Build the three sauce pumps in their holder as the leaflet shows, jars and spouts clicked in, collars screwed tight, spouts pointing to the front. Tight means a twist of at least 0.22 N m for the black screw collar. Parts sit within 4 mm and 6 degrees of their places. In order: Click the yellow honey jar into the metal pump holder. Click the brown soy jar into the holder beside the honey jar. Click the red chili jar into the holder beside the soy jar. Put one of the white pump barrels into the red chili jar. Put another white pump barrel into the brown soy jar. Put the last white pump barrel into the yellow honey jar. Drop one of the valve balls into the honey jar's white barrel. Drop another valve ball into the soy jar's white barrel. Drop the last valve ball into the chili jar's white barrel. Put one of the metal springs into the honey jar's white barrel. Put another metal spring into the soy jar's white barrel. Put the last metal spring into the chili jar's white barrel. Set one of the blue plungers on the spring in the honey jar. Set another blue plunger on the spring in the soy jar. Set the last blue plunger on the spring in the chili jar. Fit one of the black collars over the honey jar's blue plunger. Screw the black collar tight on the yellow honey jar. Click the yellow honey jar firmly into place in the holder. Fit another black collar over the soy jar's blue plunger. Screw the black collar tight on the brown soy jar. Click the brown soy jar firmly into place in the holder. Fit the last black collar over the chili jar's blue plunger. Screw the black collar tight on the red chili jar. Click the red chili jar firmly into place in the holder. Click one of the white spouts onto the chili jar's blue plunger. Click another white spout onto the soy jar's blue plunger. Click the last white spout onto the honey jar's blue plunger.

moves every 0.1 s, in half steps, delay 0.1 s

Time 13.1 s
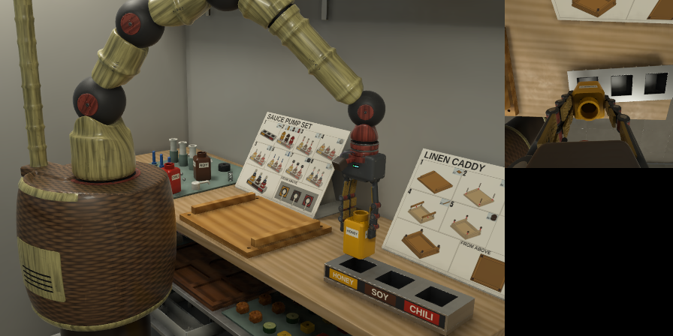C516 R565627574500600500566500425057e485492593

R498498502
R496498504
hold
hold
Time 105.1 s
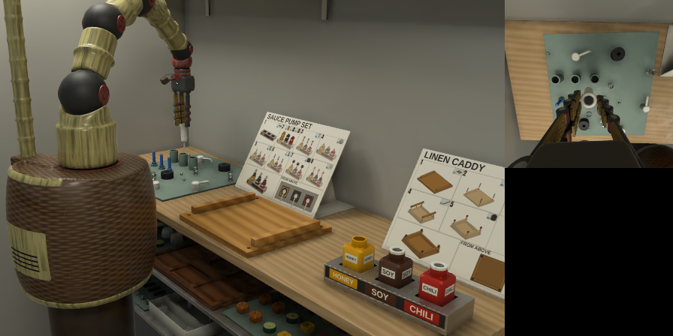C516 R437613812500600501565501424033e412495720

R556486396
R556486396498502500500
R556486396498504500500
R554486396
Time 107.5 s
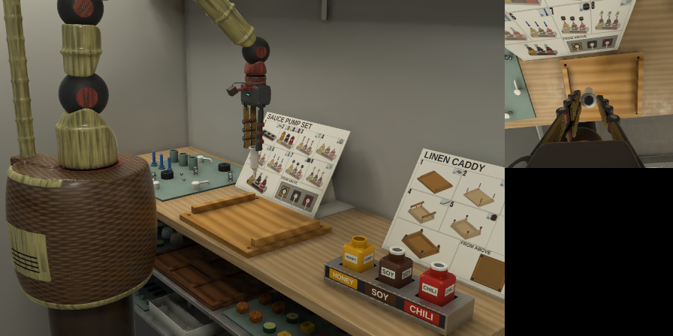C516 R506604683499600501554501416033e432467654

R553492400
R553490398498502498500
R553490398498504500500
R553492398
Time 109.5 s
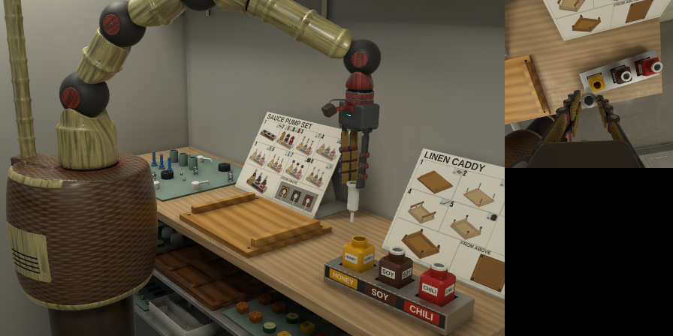C516 R564600577499600500545501411033e471495609

R510550479
R496556502
R494544506
R496524502
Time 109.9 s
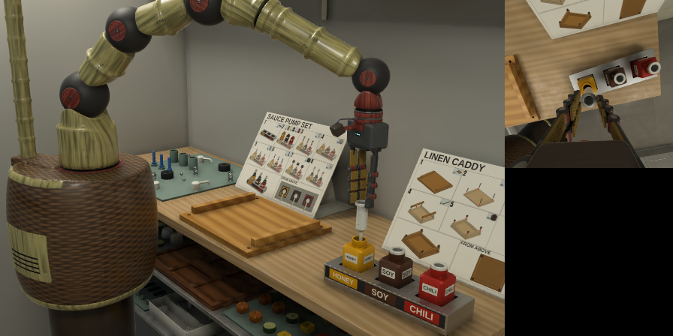C516 R566611574500600500545500411033e474501607

R498508500
hold
hold
R496496500
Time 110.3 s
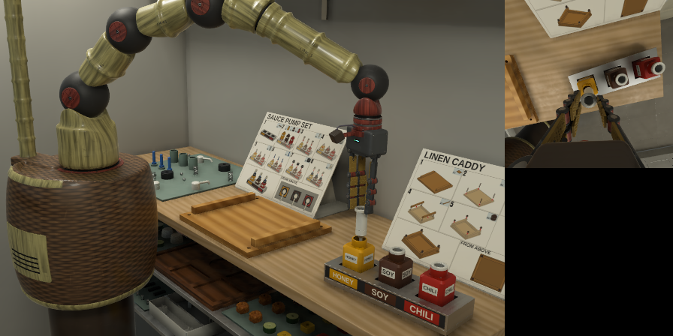C516 R566612574500600500545500411033e474501607

hold
R494496502
R492496503
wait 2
R498496500
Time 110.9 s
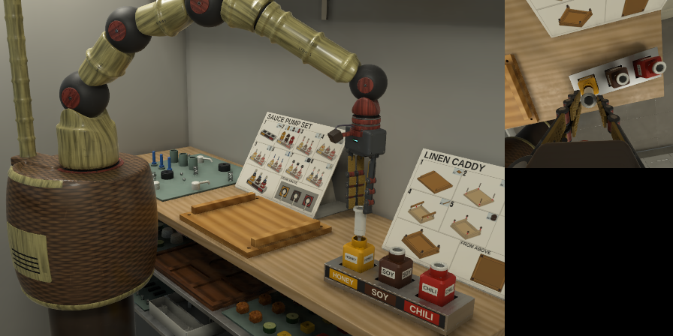C516 R565612574500600500545500411033e474501607

hold
R498498500
R496508502
R498514502500498502500
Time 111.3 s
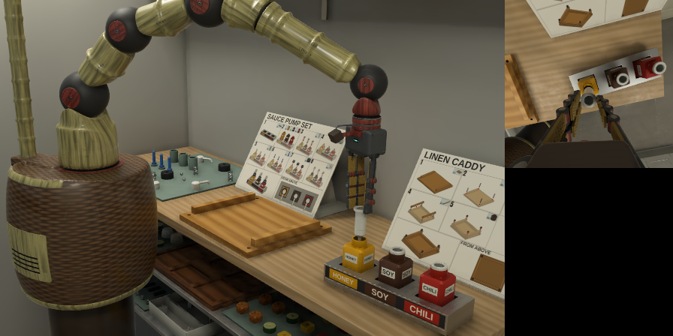C516 R565613574500600500545500411033e474501607

R498512502500484502500
R498504500500470500500
R496500500500462498500
R494498500500462500500
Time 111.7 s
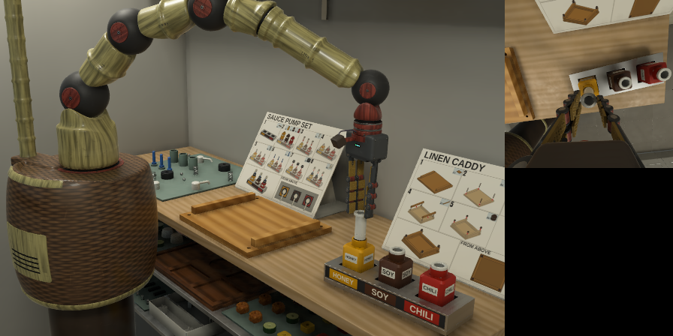C516 R565616575499600500557500418033e475503607

R496498500500462500500
R498500500500462500500
R498502500500464500500
R496500500500466500500
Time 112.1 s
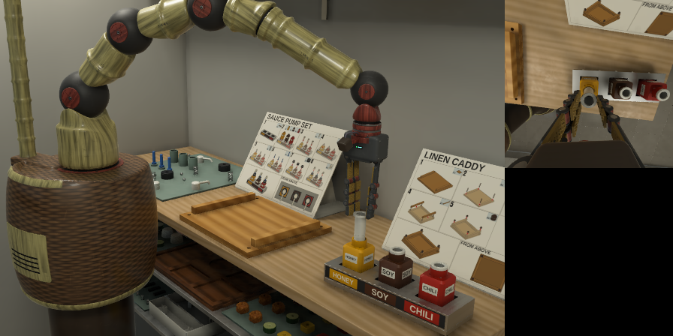C516 R565616575499600499578500437033e475503607

R496498500500480498500
hold
R496496500500500500500
hold
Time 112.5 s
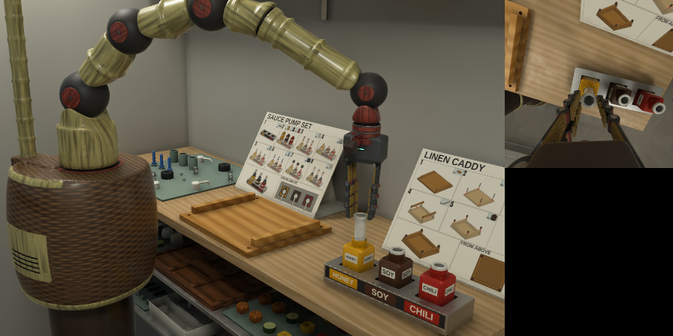C516 R565617575500600499585500447033e475503607

hold
R496514500
R496532500
R496546500
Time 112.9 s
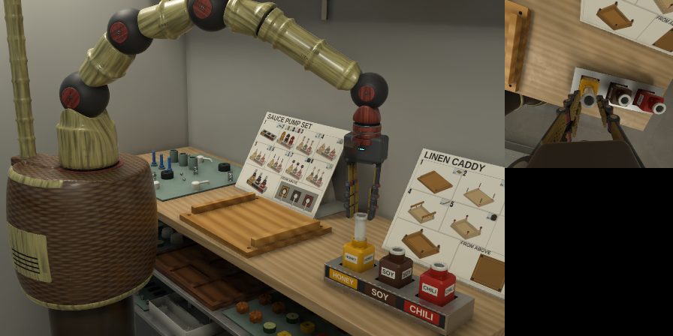C516 R565619575499600499585500447033e476505607

R498544500
R496538500
R496528500
R496514500
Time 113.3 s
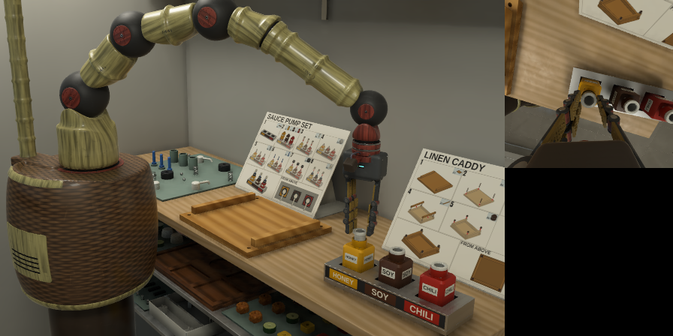C516 R565629575499600499585501447033e478510606

hold
hold
R496496500500498500518
hold
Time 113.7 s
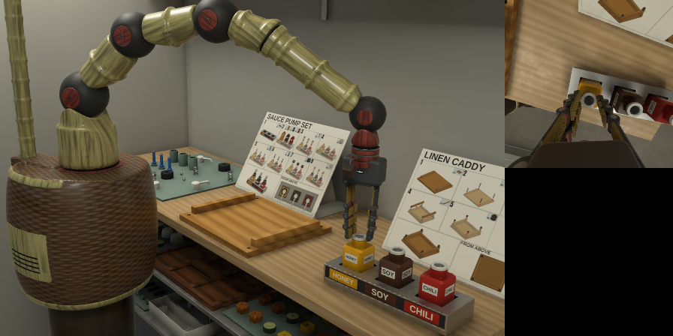C516 R565630575499600499585500448033e478510606

hold
hold
hold
hold
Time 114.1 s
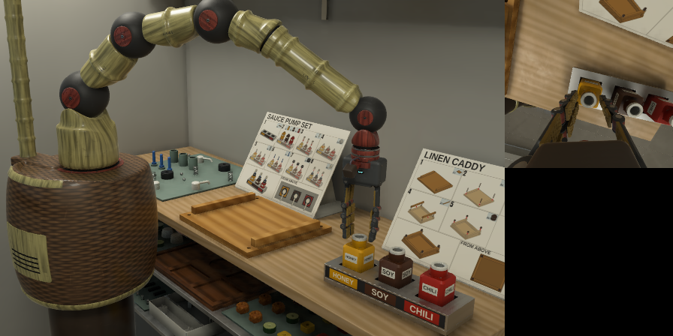C516 R565630575499600499585500448052e479510606

R496492502
R494468506
R489446513500502500500
R469450544
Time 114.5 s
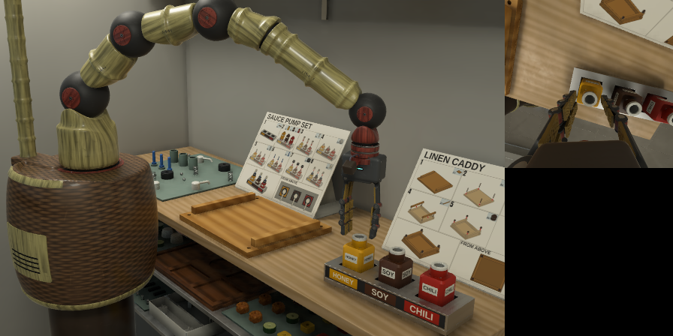C516 R565625576499600499585500447052e477506607

R449474575500502500500
R437492594500504500500
R437500596502504500500
R437506594502504502500
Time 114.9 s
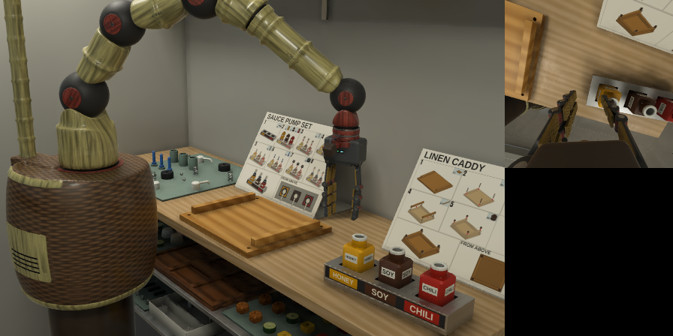C516 R553623594500600499584499445052e469494617

R439506592502504502500
R439506594502504500500
R435506596502504500500
R435506596
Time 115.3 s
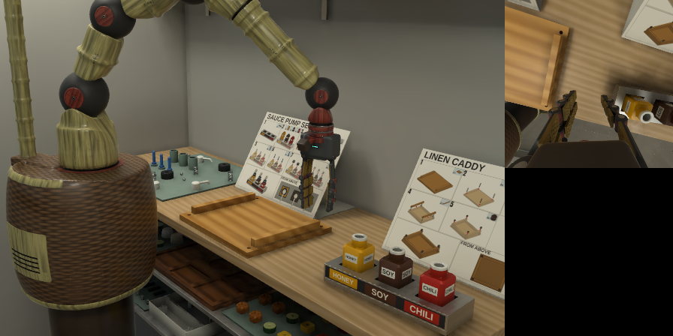C516 R541625614500600499582499443052e462487627

R437504594500504502500
R437506594
R437506594502504500500
R437506594
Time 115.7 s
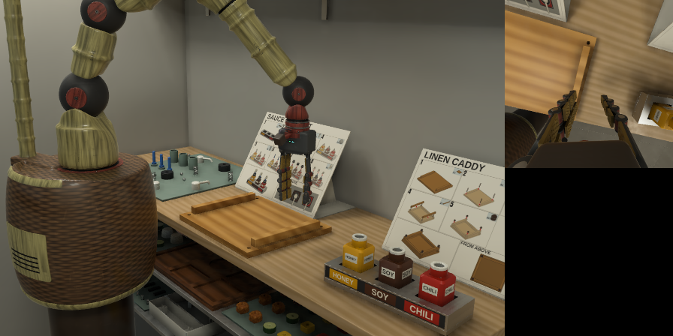C516 R528627635500600499581499441052e455482637

R437504594502504500500
R437506594502504502500
R437506596502504502500
R439506596502504500500
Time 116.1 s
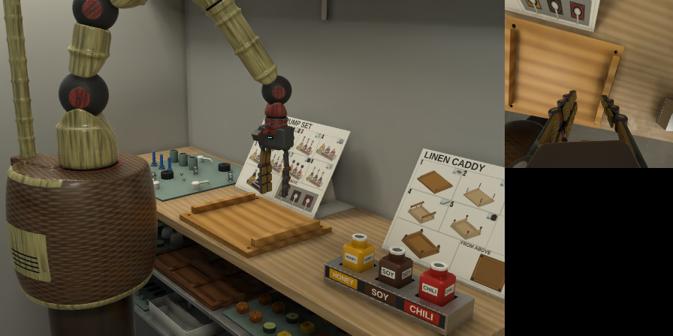C516 R515629655500600499579499438052e449479646

R439506594502504500500
R437506594
R437506594502504502500
R439506596502504500500
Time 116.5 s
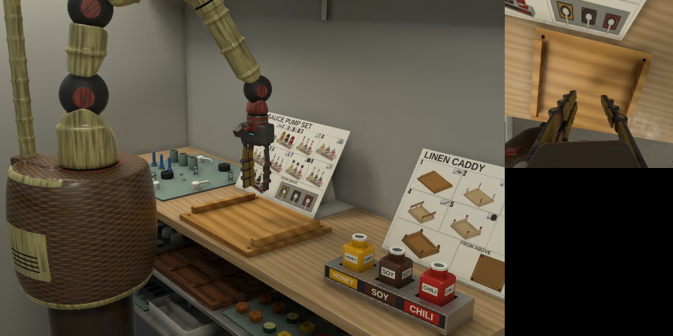C516 R502631675500600499577499436052e443477656

R439506596502504500500
R437506596504504500500
R439504596504504500500
R437506594502504502500
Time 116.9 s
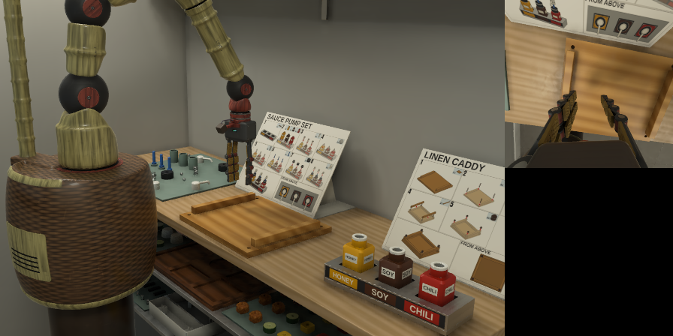C516 R489633695501600499575499434052e438477666

R437506594502504502500
R439508596
R439506596504504500500
R439506596
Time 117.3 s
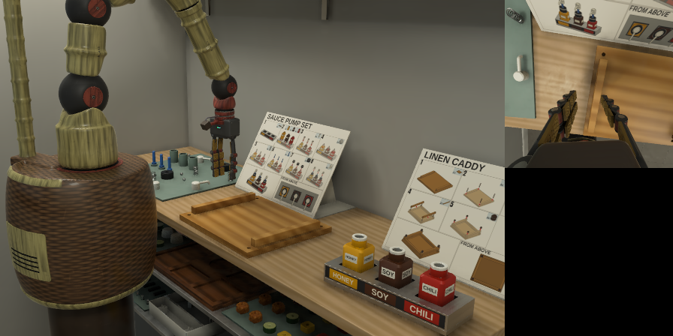C516 R476635716500600499573499432052e432478677

R439506596502504502500
R441506596502504502500
R441506596
R439506596502504500500
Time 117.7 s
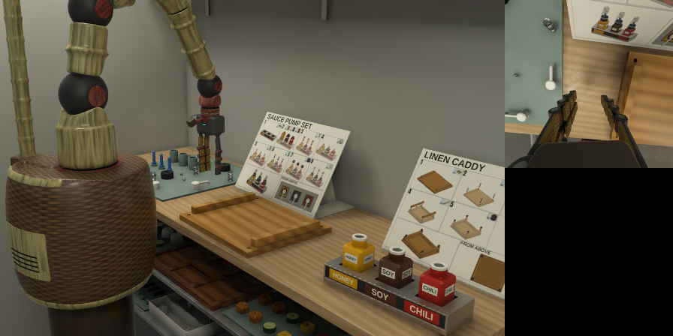C516 R463637736500600499571499430052e427481688

R441506596
R441506596504504502500
R441506594504504502500
R441506594502504502500
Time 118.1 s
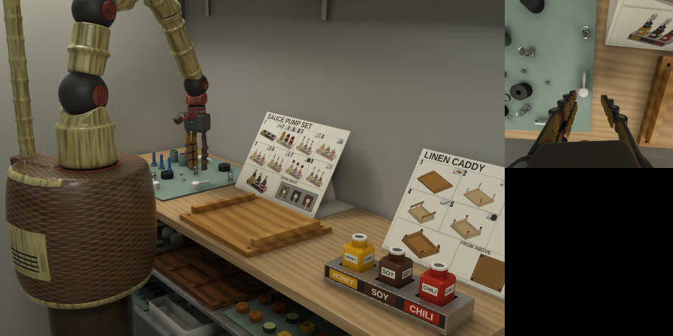C516 R450639756500600499569499428052e421486700

R443508594502504500500
R446516588
R452526577504502502500
R473538546504502502500
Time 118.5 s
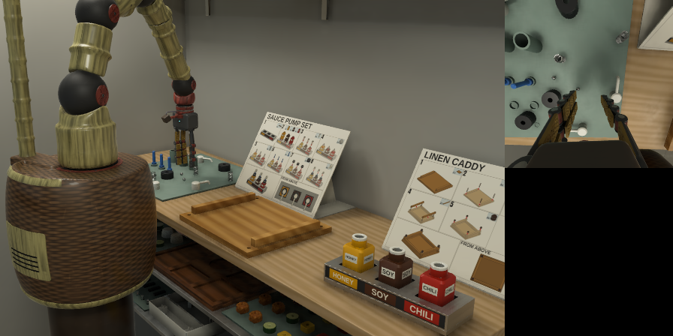C516 R438643775500600499568499426052e415493711

R493542514
R502528496
R502508496502500500500
hold
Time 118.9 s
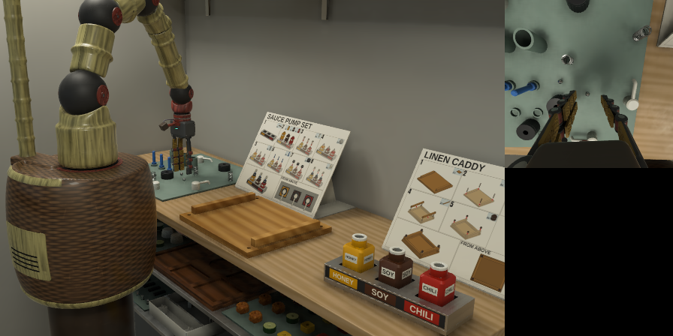C516 R438649777500600500567500426052e416498715

hold
hold
hold
R504496496
